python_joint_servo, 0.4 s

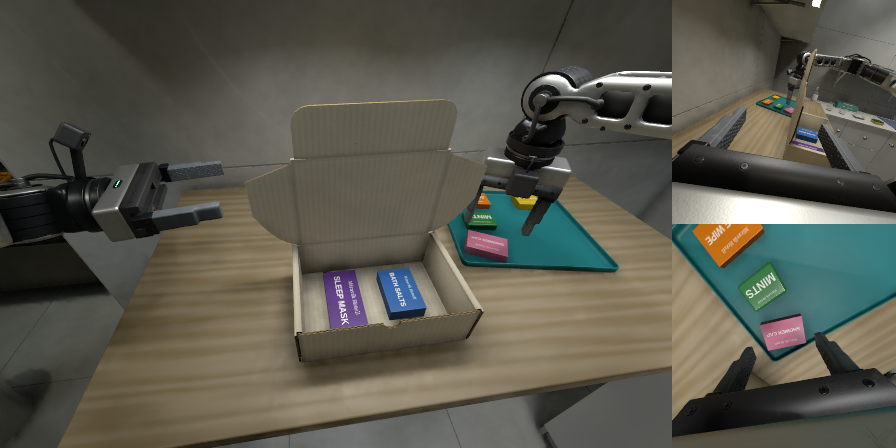R joints 109 53 -114 87 -78 83 -122, 490 -317 964, -1 0 -100, -46 -89 0, 83. L joints 92 66 -109 101 15 45 -114, 468 140 1067, 21 -98 0, -98 -21 0, 100. Torso joints 397. Base. Head -4 40. Camera 125 -6 1280, 76 -5 -64, -7 -100 0
right.servo_j([1.906, 0.921, -1.989, 1.521, -1.358, 1.441, -2.125])
right.gripper.move(0.083)
left.servo_j([1.613, 1.153, -1.899, 1.769, 0.259, 0.783, -1.984])
left.gripper.move(0.100)
torso.move(0.397)
base.move(0.000, 0.000, 0.000)
head.move(-0.071, 0.697)

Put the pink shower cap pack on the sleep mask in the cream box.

right.servo_j([1.834, 0.913, -2.038, 1.521, -1.396, 1.324, -2.127])
head.move(-0.068, 0.697)
